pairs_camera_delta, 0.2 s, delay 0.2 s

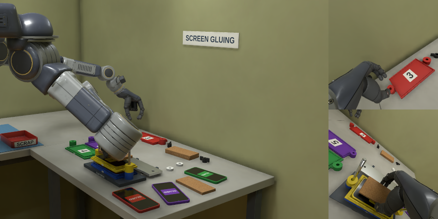R -166 140 1372, -1 98 22, 79 -13 61, 52, tips 15 12 125, 24 79 126, 7 80 125, -10 42 58, -22 41 53. L -135 34 1858, 10 99 3, -84 10 -53, 31, tips 15 -24 124, 24 -70 125, 7 -70 125, -10 -40 66, -21 -39 60. Base. Camera 500, 2 -98 -20

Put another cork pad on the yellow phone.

R: position x=-5 y=+2 z=-4 rotation rx=-0.2 ry=-0.1 rz=+0.1 grip=-16 thumb thumb_x=+1 thumb_y=+9 thumb_z=-1 index index_x=+0 index_y=-4 index_z=+0 middle middle_x=+0 middle_y=-4 middle_z=-1 ring ring_x=+0 ring_y=+1 ring_z=+0 little little_x=+1 little_y=+0 little_z=-1 | L: position x=+0 y=+0 z=+0 grip=-1 thumb thumb_x=+0 thumb_y=+0 thumb_z=+0 index index_x=+0 index_y=+0 index_z=+0 middle middle_x=+0 middle_y=+0 middle_z=+0 ring ring_x=+0 ring_y=+0 ring_z=+0 little little_x=+1 little_y=+0 little_z=-1 | base forward=+0 left=+0 turn_left=+0.0
